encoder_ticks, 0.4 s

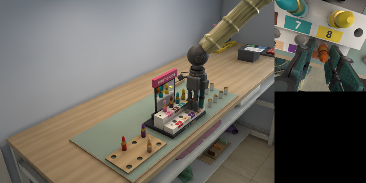R joints 149 27 19 121 -49 -46 43, 618 -223 933, -1 0 -100, 0 -100 0, 30. Torso joints 555. Base. Camera 82 685 1519, 63 -64 -44, -73 -68 -5
3742,2355,2266,3430,1493,1529,2539,30,555,0,0,2048

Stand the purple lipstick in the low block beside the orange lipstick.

3775,2369,2283,3422,1516,1480,2525,30,556,0,0,2048
